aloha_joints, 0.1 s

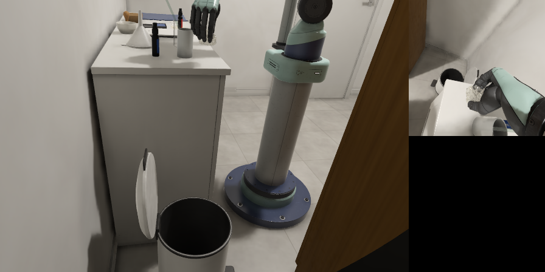R joints 115 23 40 112 31 33 -81, 192 -434 885, 0 0 -100, 93 -38 0, 31, tips 15 20 125, 21 65 126, 4 66 126, -13 60 122, -28 60 109. Camera 1053 -620 1034, -84 19 -50, 18 98 7
[2.007, 0.408, 0.698, 1.954, 0.535, 0.570, -1.422, 0.32, 0.015, 0.020, 0.125, 0.021, 0.065, 0.126, 0.004, 0.066, 0.126, -0.013, 0.060, 0.122, -0.028, 0.060, 0.109]

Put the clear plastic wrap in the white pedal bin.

[1.964, 0.421, 0.682, 1.940, 0.523, 0.544, -1.381, 0.16, 0.015, 0.027, 0.124, 0.021, 0.061, 0.126, 0.004, 0.064, 0.125, -0.013, 0.057, 0.122, -0.028, 0.059, 0.109]
